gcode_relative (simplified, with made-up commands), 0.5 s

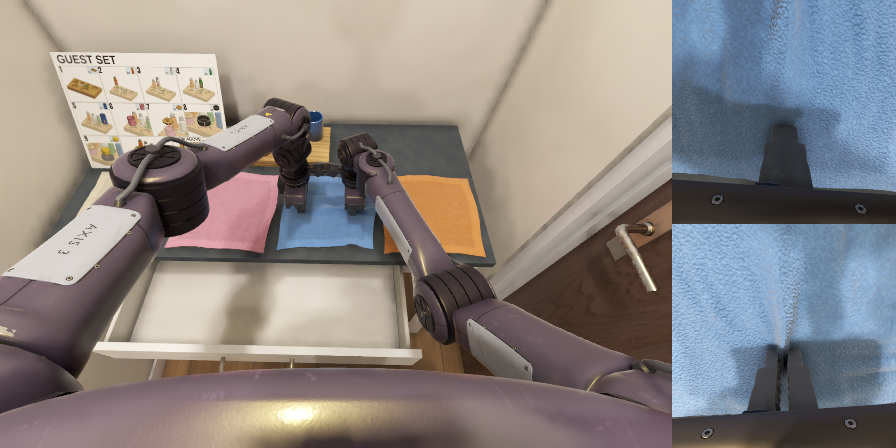R 600 -44 815, 0 0 -100, 100 -3 0, 6. L 602 94 816, 0 0 -100, -100 3 0, 0. Base. Head 0 57. Camera 125 1 1487, 54 0 -84, 0 -100 0

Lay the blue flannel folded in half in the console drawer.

T1 G91 G1 X0.0 Y0.0 Z0.0 A0.0 B0.0 C0.0 S7.2
T2 G91 G1 X-0.3 Y-0.3 Z9.9 A0.0 B-0.4 C0.0 S40.0
